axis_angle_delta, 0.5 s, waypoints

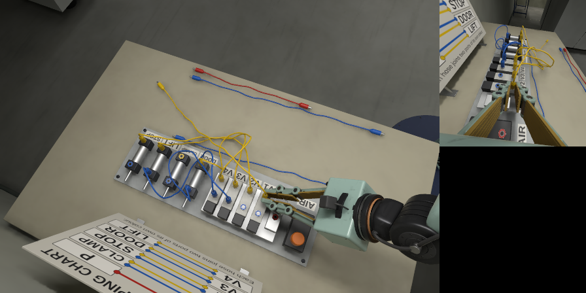R 643 638 81, 72 1 -69, 1 -100 0, 12. Camera 647 814 839, 22 -31 -92, -90 -42 -8

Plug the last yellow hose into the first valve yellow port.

position: 0.1 0.0 0.0; rotation: -0.01 1.00 0.02 1.4; gripper: 2.3
